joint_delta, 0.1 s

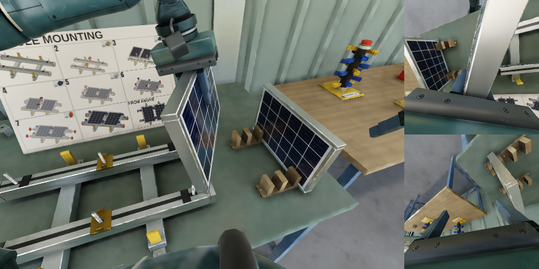R joints 83 82 -64 125 79 -84 41, 438 -353 259, 51 -1 -86, 0 100 -1, 110. L joints 108 33 -88 96 113 -87 65, 452 68 291, 0 -25 -97, 0 97 -25, 25. Torso joints 395. Base. Head 8 43. Camera 112 11 508, 72 11 -68, 15 -99 0

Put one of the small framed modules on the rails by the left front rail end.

R501499501503499498503500 L501504502502502500499475 B491524539
